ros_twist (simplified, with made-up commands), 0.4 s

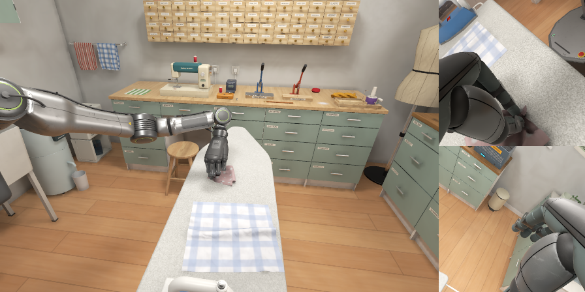R 708 44 1567, 0 0 -100, 100 0 0, 114, tips 18 -13 147, 25 124 148, 5 125 149, -15 125 145, -33 123 122. L 555 603 898, 0 0 -100, 9 100 0, 0, tips 18 -46 148, 19 -66 150, 8 -52 88, -12 -48 79, -26 -46 71. Camera 686 -169 1469, -11 87 -48, 99 14 1

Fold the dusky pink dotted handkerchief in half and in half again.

right_twist: {linear: {x: 0.000, y: 0.000, z: 0.000}, angular: {x: 0.00, y: 0.00, z: 0.00}}
right_gripper: {position: 0.114}
right_thumb: {thumb_x: 0.000, thumb_y: 0.000, thumb_z: 0.000}
right_index: {index_x: 0.000, index_y: 0.000, index_z: 0.000}
right_middle: {middle_x: 0.000, middle_y: 0.000, middle_z: 0.000}
right_ring: {ring_x: 0.000, ring_y: 0.000, ring_z: 0.000}
right_little: {little_x: 0.000, little_y: 0.000, little_z: 0.000}
left_twist: {linear: {x: 0.001, y: 0.001, z: 0.008}, angular: {x: 0.00, y: 0.00, z: 0.00}}
left_gripper: {position: 0.000}
left_thumb: {thumb_x: 0.000, thumb_y: -0.009, thumb_z: 0.001}
left_index: {index_x: 0.003, index_y: 0.010, index_z: 0.000}
left_middle: {middle_x: 0.000, middle_y: 0.000, middle_z: 0.000}
left_ring: {ring_x: 0.000, ring_y: 0.000, ring_z: 0.000}
left_little: {little_x: 0.000, little_y: 0.000, little_z: 0.000}
